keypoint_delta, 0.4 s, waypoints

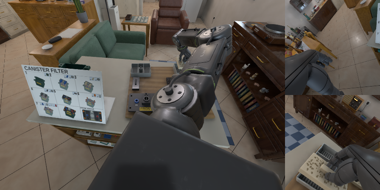R 295 454 690, -12 98 19, 99 12 0, 7, tips 12 29 104, 20 49 105, 5 49 105, -9 36 47, -18 35 43. L -523 159 -84, 0 100 0, 89 0 -45, 81, tips 13 10 103, 18 -89 104, 3 -90 105, -11 -90 102, -24 -88 86. Base. Head -63 52. Camera 1404, 0 78 62, 100 0 0

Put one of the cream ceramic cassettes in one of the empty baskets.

R501531498506501501492499500t502518493i498491497m500492496r500500500l500500500 L499500500 B500500500 E501500
